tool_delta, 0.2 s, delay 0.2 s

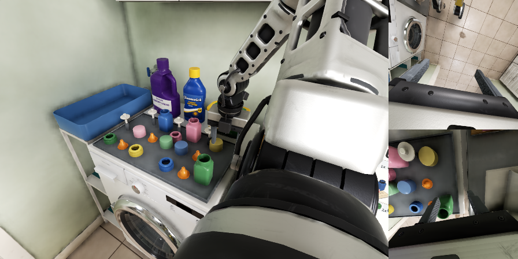R 99 373 471, 2 100 10, 91 2 -40, 66. L -365 63 -60, 0 100 0, -45 0 -89, 110. Base. Head -63 34. Camera 514, 0 56 83, 100 0 0

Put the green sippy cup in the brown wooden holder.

R443459496500488498500 L500500500500500500500 B500500500
